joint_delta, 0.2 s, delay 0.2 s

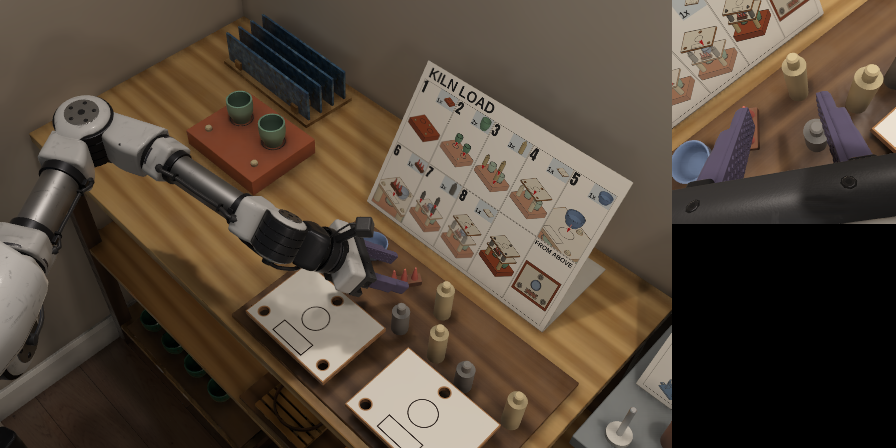R joints -22 95 93 122 -46 -55 111, 668 -397 140, 50 -62 -61, -77 -64 3, 52. Torso joints 619. Base. Camera -38 -662 1154, 57 30 -77, 45 -89 -1

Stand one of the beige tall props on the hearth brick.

R592476509483565498483500 B500500500
